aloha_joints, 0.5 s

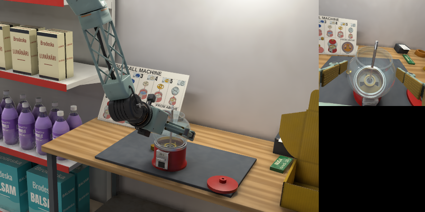R joints -24 68 92 -71 -51 -159, 814 622 153, 11 85 -51, 99 -13 0, 176. Torso joints 291. Camera 1446 -760 789, -42 84 -33, 89 46 4
[-0.421, 1.195, 1.612, -1.234, -0.886, -2.772, 1.00, 0.291]

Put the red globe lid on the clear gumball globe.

[-0.390, 1.160, 1.667, -1.250, -0.901, -2.792, 1.00, 0.291]
